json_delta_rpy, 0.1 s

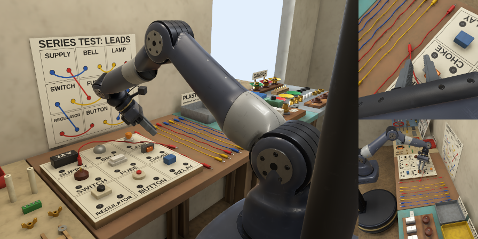R 592 -98 95, -37 -55 -75, -83 56 0, 24. Base. Camera -123 463 467, 67 -65 -34, -70 -72 0

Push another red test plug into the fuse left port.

{"arm": {"position": {"x": -0.5, "y": -3.7, "z": -2.6}, "rotation": {"roll": 0.7, "pitch": -0.6, "yaw": 0.0}}}
